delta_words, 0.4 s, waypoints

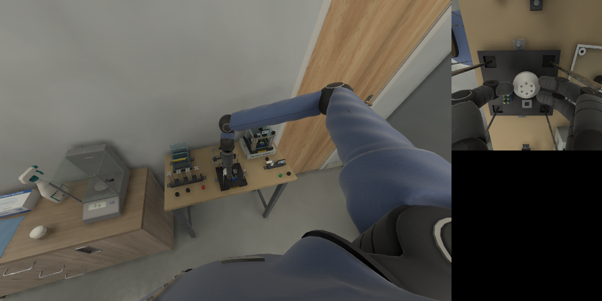R 7 805 542, 0 100 -1, -17 1 98, 41, tips 0 -34 159, 15 29 160, -15 29 160. Base. Head -14 48. Camera 858, 0 75 66, 100 0 0

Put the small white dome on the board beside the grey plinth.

R right 1 down 14 tipleft 1 close 15t500506498i500495498m500495498 B500500500 E500500
